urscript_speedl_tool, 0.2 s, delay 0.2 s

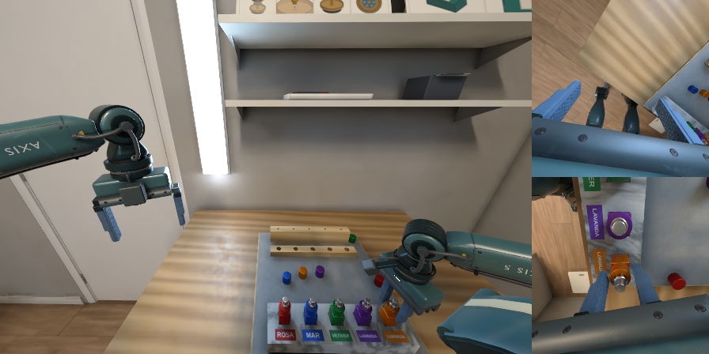R 303 453 263, 0 100 0, -20 0 98, 36. L -245 246 304, 0 100 0, 91 0 41, 110. Base. Camera 551, 0 40 92, 100 0 0

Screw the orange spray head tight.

speedl(in_tool([0.002, 0.000, -0.001, -0.01, 0.01, -2.13]), a=5) # right
rq_move(171) # right
speedl(in_tool([0.000, 0.000, 0.000, 0.00, 0.00, 0.00]), a=5) # left
rq_move(0) # left
set_base([0.000, 0.000, 0.00])
